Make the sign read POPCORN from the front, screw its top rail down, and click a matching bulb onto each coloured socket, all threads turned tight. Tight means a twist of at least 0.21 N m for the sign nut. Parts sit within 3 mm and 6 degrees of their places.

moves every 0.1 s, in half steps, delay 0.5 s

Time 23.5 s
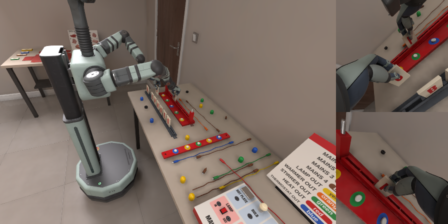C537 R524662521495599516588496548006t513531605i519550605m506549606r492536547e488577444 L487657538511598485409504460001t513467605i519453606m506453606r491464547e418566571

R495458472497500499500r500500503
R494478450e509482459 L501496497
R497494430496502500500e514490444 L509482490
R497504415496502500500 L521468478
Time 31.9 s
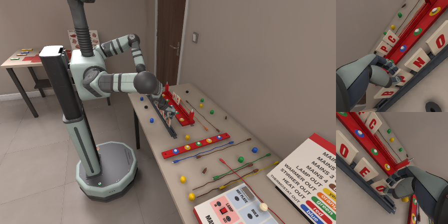C537 R512663446500600498591501541010t513528605i520551606m506550605r492534555e483569383 L487664506500600499409499459011t513474604i520451606m505451606r491466555e443567537

Rt502513495i498496497m499496497r500500498 Lt502489496i498503497m500503497r500500498
Rt502516494i498494497m500494497 Lt502485495i498504497m500504496
R498496501r500500497 L496498502r500500497
R497478499t502514495 L496480502t501486496i499507497m499507497
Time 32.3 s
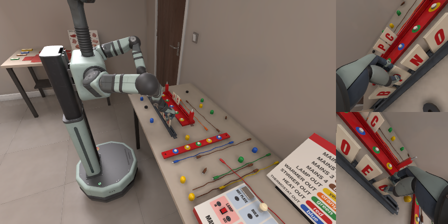C537 R512665446500600499591501541003t512530605i521546606m506546606r492534555e484570384 L487666506500600499409500459004t512472605i521456606m505456606r491466555e444568536

R498460501m499493497r500500498 L498462501r500500498
R509452511r500500498e494480500 L506458508t501488496i498508497m499508496r500500498
R522454526e501478519 L515464520
R535456548501502497500r500500498 L528468540501500497500t502487495i498508497r500500498
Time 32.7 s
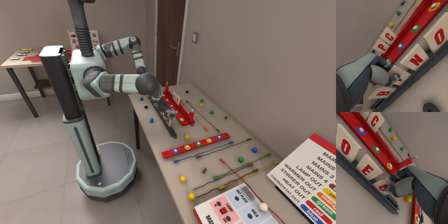C537 R512665446500600498591501541001t513532604i520546605m506546605r492534553e484570384 L487666506500600499409499459002t513469604i519455605m506455605r491466553e444568536

R541456572 L536466561
R539464588501500497500r500500498 L540470574501500497500m500507497r500499498
R536474596 L541474583
R532486597502500495500 L540482585500500496500
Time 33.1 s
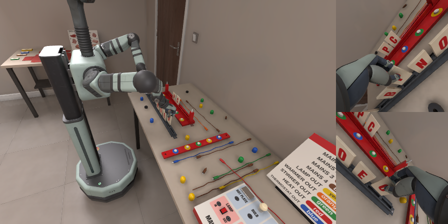C537 R514656449500600499591501541001t513532604i520546606m505546605r492534551e483566385 L489659508500600499409500459001t513469604i519455605m505456605r491466551e441563538

R530496598502500495500r500501499 L540488585t501487495r500499498
R526506598 L537498584501502497500e484522539
R523516592503500497500 L535508579503502497500e490528532
R516528569 L525520559
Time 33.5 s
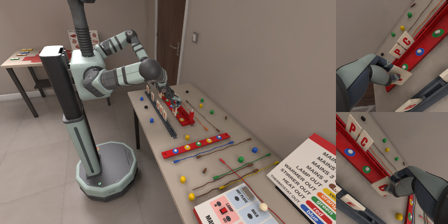C537 R524649466502600499591499541001t513532604i520546606m505546605r492534549e487560402 L498653523502600500409502459001t513470604i520456605m506456605r491466549e435560548

R508532544i498493497r500501499 L515526535501500497500
R503522518501500497500 L506516515
hold
L498498496
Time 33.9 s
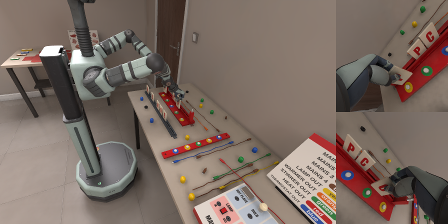C537 R531651487504600500591496541001t513532604i520546606m505546605r492535548e489563423 L507652542504600501409504460001t513470604i520456605m506456605r491465547e431564556

R497496499
hold
hold
R508500503498496501500 L509500501504502500500
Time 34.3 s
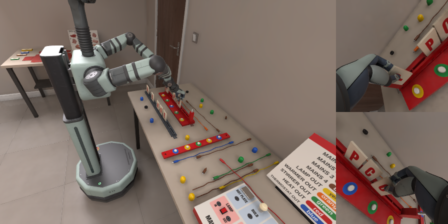C537 R532656493506600501591495541001t513532604i519546605m505546605r492536547e490567429 L509656547505600501409506460001t513470604i520456605m506456605r491465547e432567558

R518502508495492504500 L519502503508502503500
R518504508 L519504503506502504500
R513506505 L512506502503502501500
R503510503 L503512503
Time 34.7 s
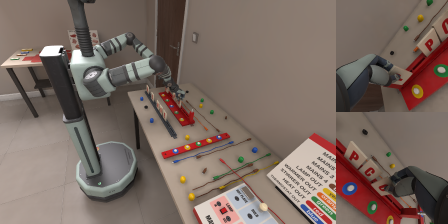C537 R532656493506600501591494541001t513532604i519546605m505546605r492536547e489567429 L509656546506600501409506460001t513470604i520456605m506456605r491465547e432567558

R498514501e505520502 L498516501
R497518499 L497518499
R498520496 L499518498
R499514498 L499514498
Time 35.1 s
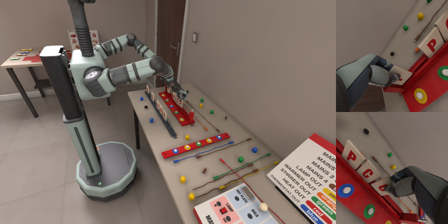C537 R536657495504600499590497544001t513532604i519546605m505546605r492536547e490569431 L513658547504600505408506462001t513470604i520456605m506456605r491465547e435568554

R497508499 L498508501
R497502499
hold
Rt501513495i499493497r500501500 L497500499
